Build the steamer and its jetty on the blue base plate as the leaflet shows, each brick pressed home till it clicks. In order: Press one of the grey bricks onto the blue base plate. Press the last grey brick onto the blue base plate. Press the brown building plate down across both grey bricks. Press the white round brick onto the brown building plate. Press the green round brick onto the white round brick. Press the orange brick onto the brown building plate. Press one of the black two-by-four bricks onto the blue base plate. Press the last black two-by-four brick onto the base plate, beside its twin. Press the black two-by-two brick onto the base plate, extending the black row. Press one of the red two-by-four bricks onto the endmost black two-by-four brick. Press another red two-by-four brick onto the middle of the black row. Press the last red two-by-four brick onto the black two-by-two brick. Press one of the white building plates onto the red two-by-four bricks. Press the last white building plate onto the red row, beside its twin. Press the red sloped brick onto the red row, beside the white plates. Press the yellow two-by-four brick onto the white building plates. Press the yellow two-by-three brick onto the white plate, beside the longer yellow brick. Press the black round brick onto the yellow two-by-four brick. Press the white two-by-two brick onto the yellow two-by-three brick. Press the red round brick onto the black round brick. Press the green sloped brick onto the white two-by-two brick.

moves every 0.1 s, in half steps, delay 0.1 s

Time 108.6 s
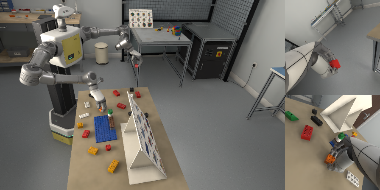C536 R444712495499600500562500422029t515527634i525572636m507572636r489543571e350637476 L503693633500600500400500499025t515471633i526430635m507430635r489453560e464643722

Rt504534487i498485495m499485493r500500497 Lt494459482
Rt505543481i497479493m499480491r500500497 Lt494459482
Rt505541481i497479492r500500497 Lt494459482
Rt505541482i497477492m499478491r500500497 Lt494459482
Rt505541482r500500497 Lt494459482
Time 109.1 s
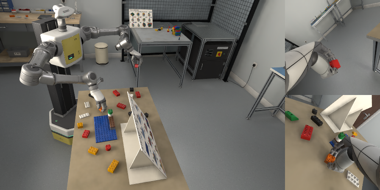C536 R444712495499600500562500422025t515531634i525572635m508572635r489544567e350637476 L503693633500600500400500499025t515471634i526430635m507430635r489453560e464643722

R498490501t505541481r500500497 Lt494459482
R498474501500502500500t505542480i497478492r500501497 Lt494459482
R502452496500506500500t505542480m497479490r500501497e504472502 Lt494459482
R507434488500510500500t505542481 Lt494459482
R515426473500516500500t505541481r500501498 Lt494459482
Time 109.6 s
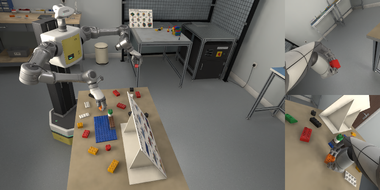C536 R444706494500600500560500420025t515530634i526571635m508572635r489544562e350633476 L503693633500600500400500499025t515471634i526430635m507430635r489453560e464643722

R527424451501520502500t505541481 Lt494459482
R538434431499520503500t505542480r500501499 Lt494459482
R548450420498520501500t505542480r500502499 Lt494459482
R550470413499522498500t505542480e543496510 Lt494459482
R553486409499522498500t505541481 Lt494459482
